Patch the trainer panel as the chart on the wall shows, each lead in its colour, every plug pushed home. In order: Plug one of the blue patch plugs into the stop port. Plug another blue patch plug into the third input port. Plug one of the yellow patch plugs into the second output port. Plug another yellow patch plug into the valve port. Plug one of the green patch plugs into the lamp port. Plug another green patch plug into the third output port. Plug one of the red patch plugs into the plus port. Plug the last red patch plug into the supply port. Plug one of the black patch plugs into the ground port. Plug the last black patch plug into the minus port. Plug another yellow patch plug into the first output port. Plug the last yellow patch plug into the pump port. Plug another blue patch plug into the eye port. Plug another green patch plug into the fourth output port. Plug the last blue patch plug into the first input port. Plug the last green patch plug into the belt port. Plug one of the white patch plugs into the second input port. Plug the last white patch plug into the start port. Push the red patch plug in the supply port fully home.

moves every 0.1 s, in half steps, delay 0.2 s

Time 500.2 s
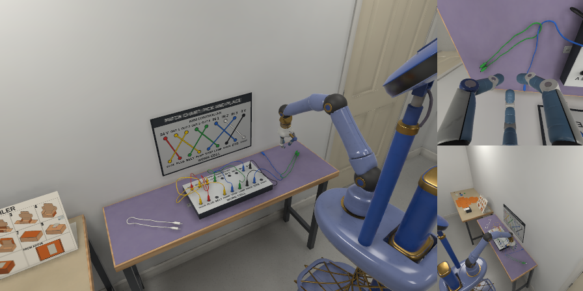C535 R585744595511598519401508514027t500479646i519511647m481511647e615645522

R538512521515450468500
R537514520513452464500
R535518521512452462500
R536524522512452461500
R534532523510454457500
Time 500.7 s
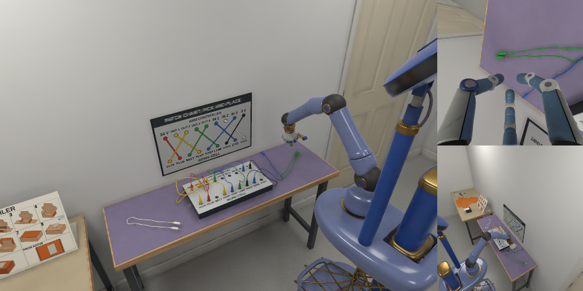C535 R596748602525588541413539469027t500479646i519511647m481511647e613644519

R533544521507456456500
R530564525506458454500
R529582526507464456500
R521590523505476470500
R516584519503486483500
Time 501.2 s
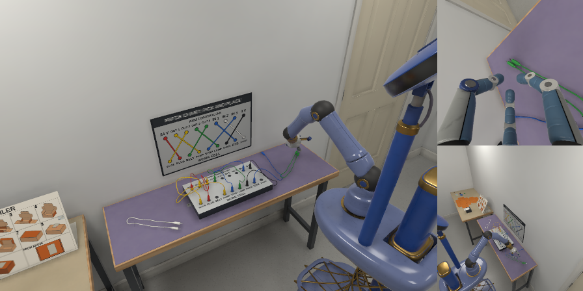C535 R605760609535573559453568444027t500479646i519511647m481511647e602651520

R512562514503494492500
R506540508
R502520504
hold
hold
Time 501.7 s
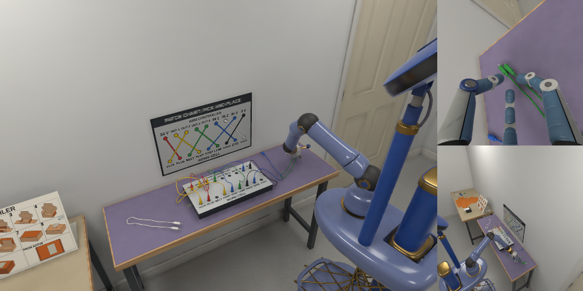C535 R608776612538567563466574442027t500479646i519511647m481511647e590668525

hold
hold
R509502504495498503500t500496500i503502500m497502500
R516504510489498505500t500491500i508504500m493505500
R520506513488498508500t500490500i508505500m492505500
R518508513488498508500
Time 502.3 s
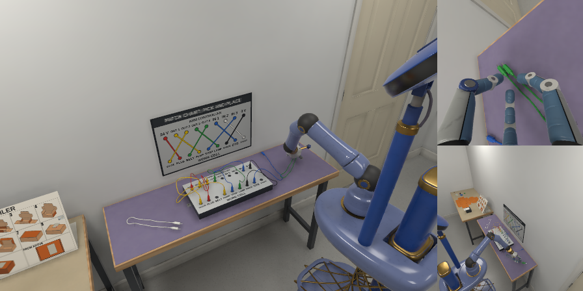C535 R610777613536569562466572440030t500477647i520512647m480511647e591669525

R518508513487498506500i503502500
R520506513487498506500
R520506513488498508500
R517506512488498508500
R511514508
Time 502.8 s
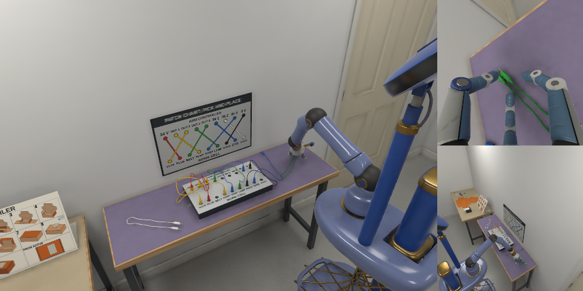C535 R614779616532577556463564433047t500468647i527516647m473516647e601666533

R504522503
R498522501
R498518501
R502510508
R500502518
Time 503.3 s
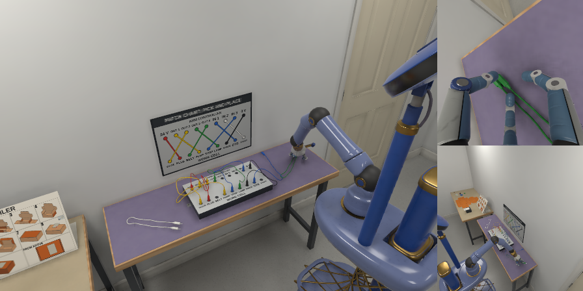C535 R616784618529581552462559429047t500468647i527516647m473516647e607668537

R499502525
R494502528
R492500524
R489500519m498501501
R489500514
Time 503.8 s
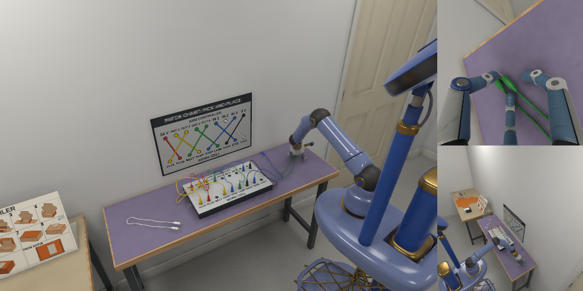C535 R615784623529581552462559429046t500468647i527515647m474515646e609671540

R487500511
hold
R497502504m497501501
hold
hold
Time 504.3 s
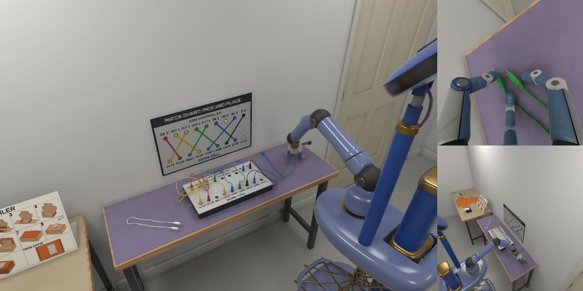C535 R613784626529581552462559429046t500468647i527516647m474515647e610673541

R503494496t500502500i498499500m500499500
R505488493t500508500i493496500m504498500
R502488486505500497500t500510500i496498500
R496490482511500495500t500505500i495498500m505498500
R489492479513500494500t500504500i495498500m504498500
